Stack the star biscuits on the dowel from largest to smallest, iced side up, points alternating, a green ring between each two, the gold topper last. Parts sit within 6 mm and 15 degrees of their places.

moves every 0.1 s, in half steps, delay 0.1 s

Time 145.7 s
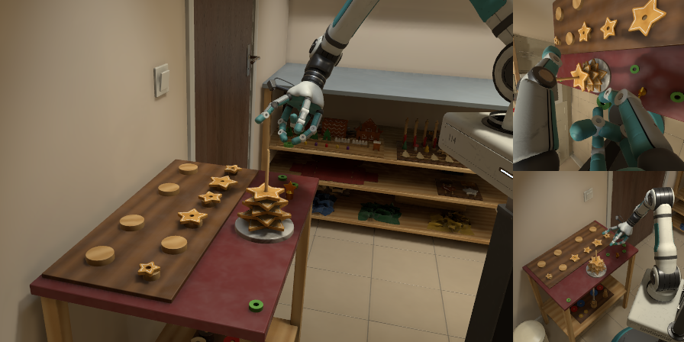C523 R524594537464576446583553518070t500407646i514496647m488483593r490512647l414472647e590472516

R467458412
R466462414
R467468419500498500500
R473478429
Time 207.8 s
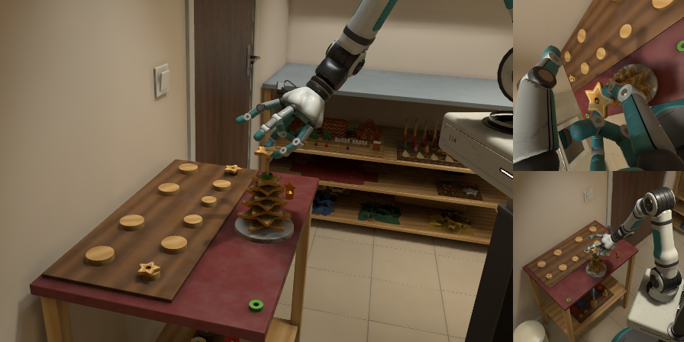C523 R513591504440576475579553469076t500407646i523491650m488483593r484519650l414472647e594457490

R500540500
R503538499
R502530501
R502522501
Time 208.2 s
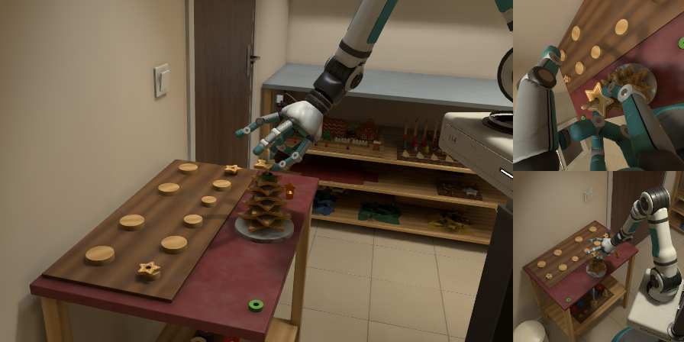C523 R513599504440576475579553469076t500407646i523491650m488483593r484519650l414472647e588461494

R503514499
hold
R503500499
hold
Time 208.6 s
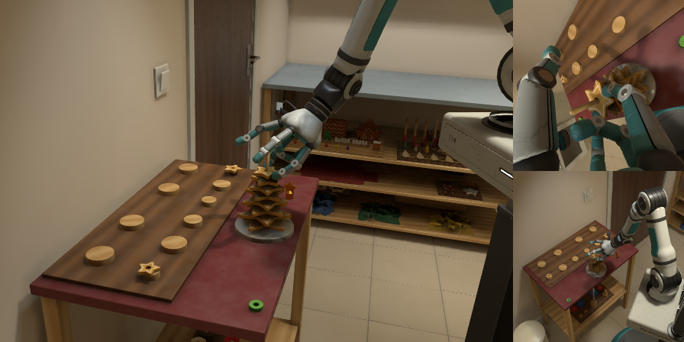C523 R513602504440576475579553469076t500407646i523491650m488483593r484519650l414472647e587462495

hold
Ri508498500r495506500
Ri509497500r495507500
Ri508497499r495506499
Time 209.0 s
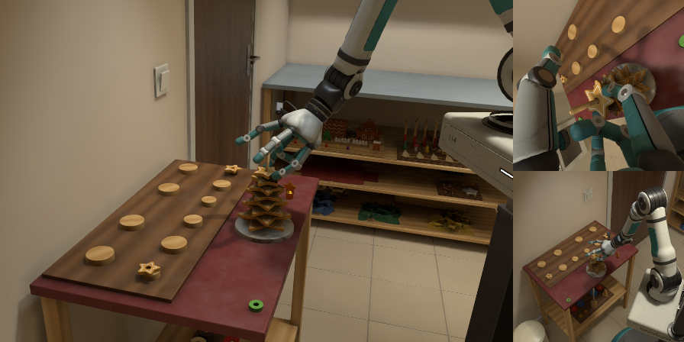C523 R513602504440576475579553469077t500407646i525490649m488483593r483520649l414472647e587462496

Ri507498500r496507500
Ri503500499r499504499
Ri501501498r500503498
Ri500501498r501501498
